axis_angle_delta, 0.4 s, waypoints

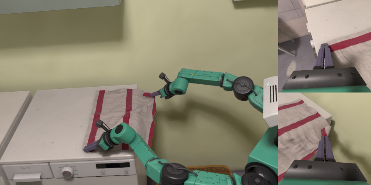R 768 -164 865, 82 -8 -56, -9 -100 0, 2. L 749 331 870, 76 32 -56, 39 -92 0, 2. Camera -108 875 1799, 57 -60 -56, -76 -64 -8

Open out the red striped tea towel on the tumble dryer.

right position: 0.0 0.0 0.0; rotation: 0.14 -0.17 0.98 0.8; gripper: 0.0
left position: 0.4 -0.4 3.0; rotation: 0.34 -0.50 -0.80 0.7; gripper: 0.0
